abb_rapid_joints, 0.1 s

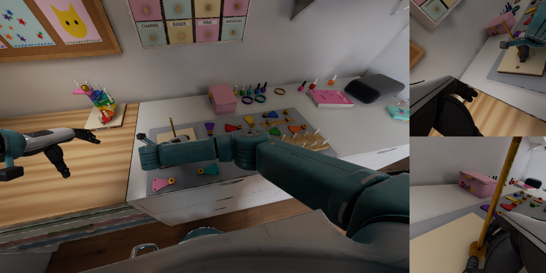R joints 63 -7 -91 74 16 -107 154, 503 31 20, 44 14 -89, 39 -92 5, 14, tips 19 27 105, 17 68 108, 6 44 63. L joints 66 84 -64 130 71 -55 25, 416 304 171, 0 0 -100, -91 42 0, 96, tips 15 12 123, 21 -106 124, 4 -106 125. Torso joints 338. Base. Head -12 52. Camera 131 -15 537, 60 -13 -79, -21 -98 0
T_ROB_R: MoveAbsJ [63.1,-6.7,-91.5,73.9,16.3,-106.6,154.5], vmax, fine, tool0;
T_ROB_R: g_MoveTo 13.8;
T_ROB_R: Set_thumb [19.2,27.3,105.3];
T_ROB_R: Set_index [17.3,67.6,107.9];
T_ROB_R: Set_middle [6.4,44.5,62.7];
T_ROB_L: MoveAbsJ [66.4,84.3,-63.7,130.2,71.0,-55.3,25.1], vmax, fine, tool0;
T_ROB_L: g_MoveTo 96.0;
T_ROB_L: Set_thumb [15.2,12.0,123.1];
T_ROB_L: Set_index [21.2,-105.7,124.2];
T_ROB_L: Set_middle [4.1,-106.2,125.3];
Set_torso [338.4];
Set_base [0.0,0.0,0.0];
Set_head [-12.0,51.9];

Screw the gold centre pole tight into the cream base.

T_ROB_R: MoveAbsJ [63.3,-5.9,-91.6,75.5,16.2,-106.6,154.0], vmax, fine, tool0;
T_ROB_R: g_MoveTo 20.6;
T_ROB_R: Set_thumb [17.1,21.3,106.3];
T_ROB_R: Set_index [16.3,73.6,107.9];
T_ROB_R: Set_middle [6.4,44.5,64.7];
Set_base [0.1,0.1,0.0];
Set_head [-11.9,51.9];
